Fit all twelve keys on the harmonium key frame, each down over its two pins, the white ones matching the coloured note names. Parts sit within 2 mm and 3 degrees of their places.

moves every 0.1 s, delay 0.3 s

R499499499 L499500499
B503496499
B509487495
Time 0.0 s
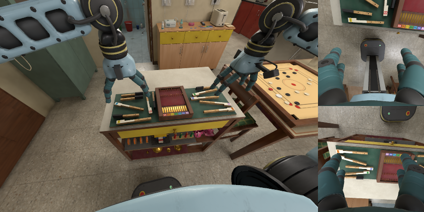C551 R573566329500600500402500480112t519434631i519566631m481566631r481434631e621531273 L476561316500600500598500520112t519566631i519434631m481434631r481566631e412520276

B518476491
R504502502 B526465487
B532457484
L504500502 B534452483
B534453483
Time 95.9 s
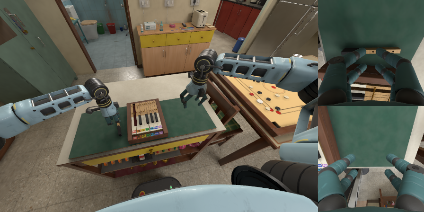C551 R545600339500600500598500521059t518462631i519538631m481538631r481462631e607537295 L443621327500600500465500593018t519517631i519483631m481483631r481517631e394554269

hold
L500510498
L500521498
L500530499
L500531499
L500524499
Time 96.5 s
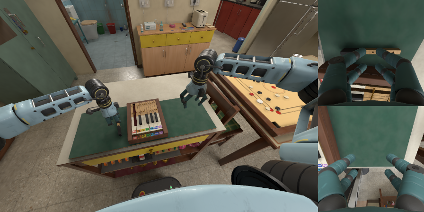C551 R545600339500600500598500521059t518462631i519538631m481538631r481462631e607537295 L443624327500600500464500593018t519517631i519483631m481483631r481517631e394555269

L500516498500500500500
L497507498499500503500
L495502497498500505500
L493499497498500506500
L493499496
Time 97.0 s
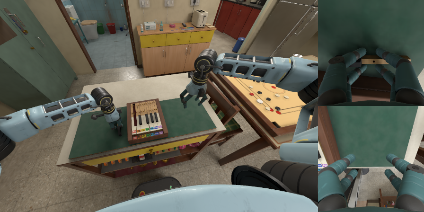C551 R545600339500600500598500521059t518462631i519538631m481538631r481462631e607537295 L443634327499600500464500593018t519517631i519483631m481483631r481517631e396559270

L496497497
L499494498
L501490499500502501500
L502485498500506500500
L503475496499517499500
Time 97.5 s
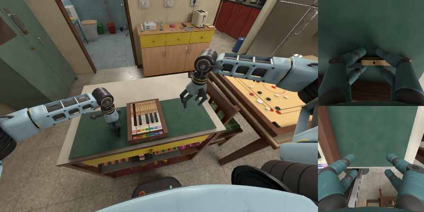C551 R545600339500600499598500521059t518462631i519538631m481538631r481462631e607537295 L441633326494600498464500593018t519517631i519483631m481483631r481517631e396559270

L503467492499528498500e495483498
L504469489498541498500
L504478486498550497500
L505488485498556497500
L505495484498558497500
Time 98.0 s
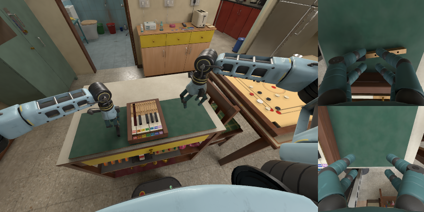C551 R545599339500600499598500521059t518462631i519538631m481538631r481462631e607537295 L442623324495600498492501600018t519517631i519483631m481483631r481517631e394553269

L505498484499559497500
L505499485499558497500
L505500486500553497500
L504500488500545498500e496498495
L503500491500531498500e498498497
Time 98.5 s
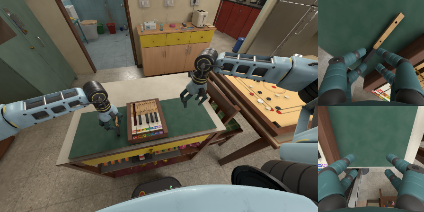C551 R545599339500600499598500521059t518462631i519538631m481538631r481462631e607537295 L444619318498600499568502573018t519517631i519483631m481483631r481517631e391552266

L501499495500519499500e499496499
L501500497e500499500
L500500498500504500500
hold
hold
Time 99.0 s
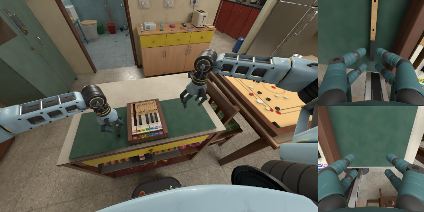C551 R545600339500600499598500521059t518462631i519538631m481538631r481462631e607537295 L445620315500600500593500537018t519517631i519483631m481483631r481517631e390551264

hold
L500501502
L501504505
L501510505
L501515503
L500520500
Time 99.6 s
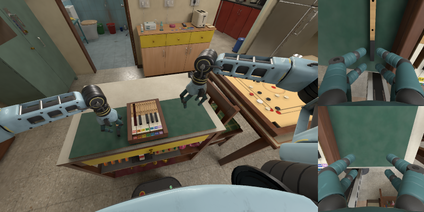C551 R545600339500600500598500521059t518462631i519538631m481538631r481462631e607537295 L445621316500600500593500536018t519517631i519483631m481483631r481517631e390552265

L500521499
L500518499
L500513499t500495500i500505500m500505500r500495500
hold
Lt500499500i500502500m500502500r500499500
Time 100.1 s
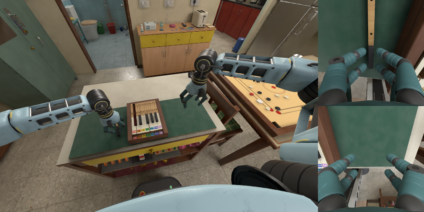C551 R545600339500600500598500521059t518462631i519538631m481538631r481462631e607537295 L446628317500600500593500536018t519517631i519483631m481483631r481517631e392555266

Lt500495498i500508497m500509497r500492497
Lt500493497i500510496m500511496r500490496
Li500511496m500511495r500489496
Lt500493498i500511496m500511496r500489496
L500495499
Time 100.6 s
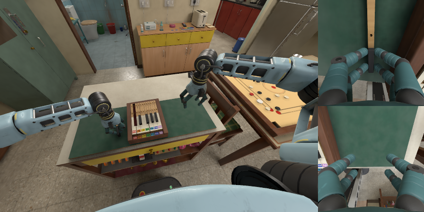C551 R545600339500600500598500521059t518462631i519538631m481538631r481462631e607537295 L446630317500600500593500536009t519512630i519488630m481488631r481512630e392556266

L501487500i500510496m500510496r500490496
L509472503501501500500t500494497i500509496m500509496r500491496
L519459507501503500500t500495498i500508497m500508497r500492497
L535454513502507500500t500496498i500507497m500507497r500493497
L547458517502509501500
